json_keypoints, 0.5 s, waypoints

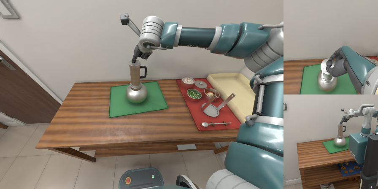R 613 -31 1104, 24 46 -86, 89 -46 1, 8, tips 15 31 124, 16 63 125, 7 44 63, -10 42 56, -22 42 51. Camera 131 -12 1363, 66 -8 -75, -12 -99 0
{"arm": {"points": [584.6, -85.6, 1207.3, 600.7, -24.4, 1104.4, 626.1, -37.3, 1104.6], "thumb": [15.4, 30.5, 123.5], "index": [16.3, 63.5, 124.6], "middle": [6.5, 44.5, 63.2], "ring": [-10.3, 42.3, 56.0], "little": [-21.8, 41.9, 51.1]}}

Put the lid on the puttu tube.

{"arm": {"points": [570.7, -112.9, 1239.2, 584.3, -50.4, 1136.3, 614.5, -65.8, 1136.5], "thumb": [15.4, 26.6, 123.8], "index": [16.1, 66.7, 125.0], "middle": [6.5, 44.6, 63.2], "ring": [-10.1, 42.2, 56.1], "little": [-21.2, 41.4, 51.3]}}
